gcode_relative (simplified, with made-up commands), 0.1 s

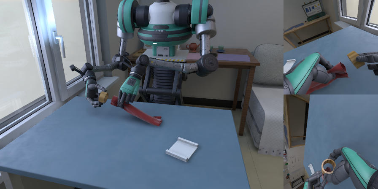R 485 -198 90, 37 93 -2, 50 -22 -84, 45, tips 15 15 124, 24 75 125, 6 75 125, -10 42 56, -22 42 51. L 491 -98 66, 1 -33 -94, -100 -4 1, 1, tips 14 -33 126, 23 -49 125, 7 -50 127, -10 -43 56, -22 -42 51. Base. Camera 1291 264 478, -88 -29 -39, -30 95 -3

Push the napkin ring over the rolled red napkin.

T1 G91 G1 X0.0 Y0.0 Z0.0 A0.0 B0.0 C0.0 S30.4
T2 G91 G1 X0.0 Y0.0 Z0.0 A0.0 B0.0 C0.0 S0.0
